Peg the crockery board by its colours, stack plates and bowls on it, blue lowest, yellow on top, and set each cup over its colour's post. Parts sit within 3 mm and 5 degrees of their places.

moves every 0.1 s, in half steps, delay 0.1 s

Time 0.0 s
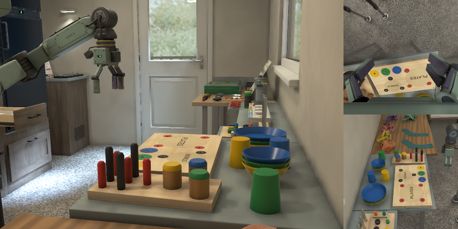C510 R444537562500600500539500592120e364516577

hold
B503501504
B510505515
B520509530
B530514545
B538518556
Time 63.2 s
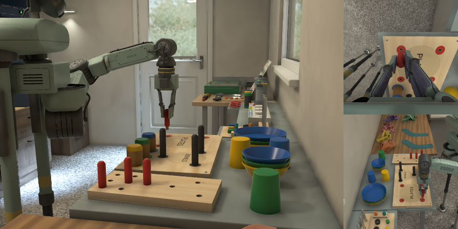C510 R494563590500600500598500479018e408524608

R500506500
hold
hold
R500514500
R502528498
R502532498
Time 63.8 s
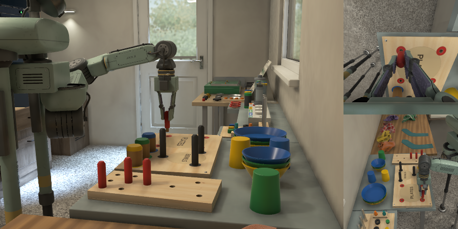C510 R494566590500600500598500479018e408525608

R500528498
R500530500e496510502
R500534500e496510502
R500528500
hold
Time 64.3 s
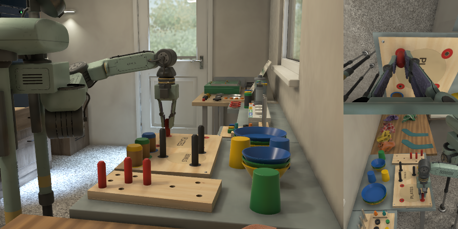C510 R494573590500600501598500479018e407528609

hold
hold
R500512500
R500514500
hold
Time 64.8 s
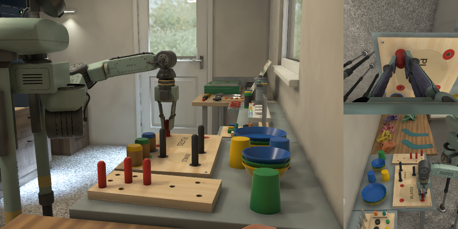C510 R494573590500600500598500479018e407528609

R500512500
hold
hold
R500512500
R500514500
hold
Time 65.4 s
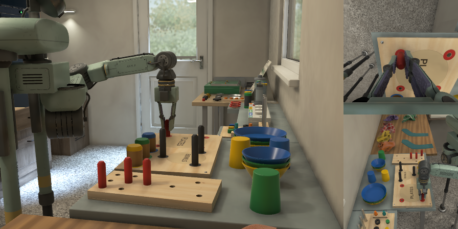C510 R494574590500600500598500479018e407529609

R500512500
hold
hold
R500512500
R500514500
hold
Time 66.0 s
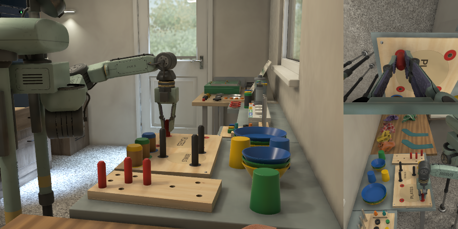C510 R494575590500600500598500479018e407529609

hold
R500510500
hold
hold
R500504500
R500498500
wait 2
R500498500500500500512
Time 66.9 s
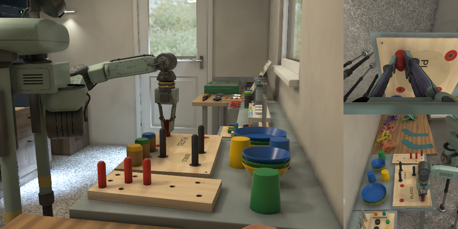C510 R494575590500600500598500479018e407529609

hold
hold
hold
hold
hold
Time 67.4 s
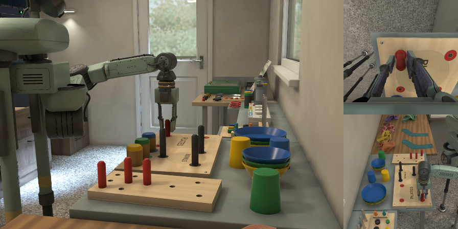C510 R494575590500600500598500479030e407529609

R500486500
R500462500e502478494
R498440492e504466490
R494428480e504462486
R488436458e502464486
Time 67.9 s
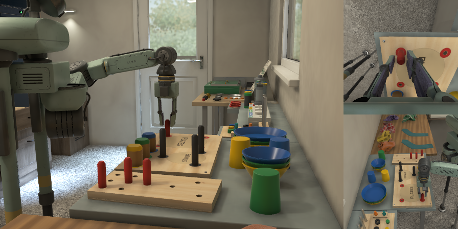C510 R494565589500600500598500479030e408523607

R480456432e498470488
R474474412e498472488
R470490402e506486494
R470498394e522502504
R470500394
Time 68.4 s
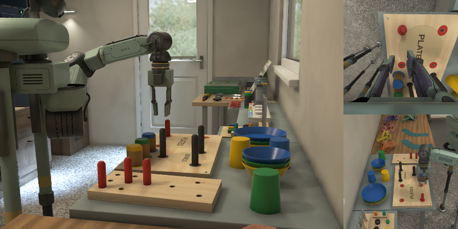C510 R488557568500600501598500479030e409518605

R468500392e538500502
R468498392e548498500
R470500394e564500500
R470500392e576496496
R468500390e590496490
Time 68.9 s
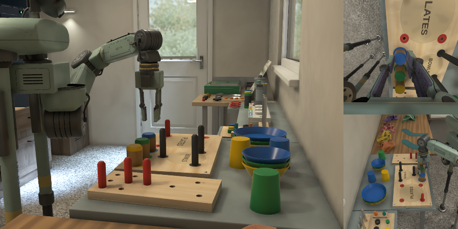C510 R479556540500600501598500479030e423516605

R468498390e588482478
R470498394e598482470
R470498392e622492460
R470498392e634500448
R468498390e640500430
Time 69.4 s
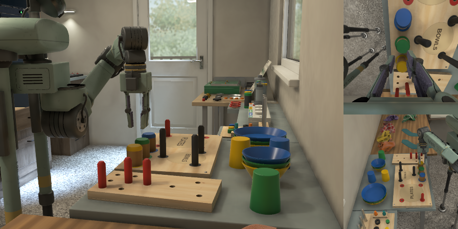C510 R471555512500600501598500479030e452512595

R470498394e632500414
R470498392e628500396
R470498392e618502382
R470498392e606506372
R470498394e594516364
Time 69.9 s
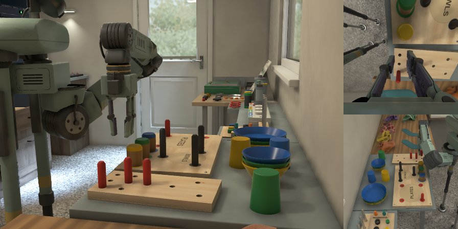C510 R463555484500600501598500479030e484511566

R470500396e578520360
R474508408e548508386
R480520434e526504424
R490528462e522520456
R496528484e522532476
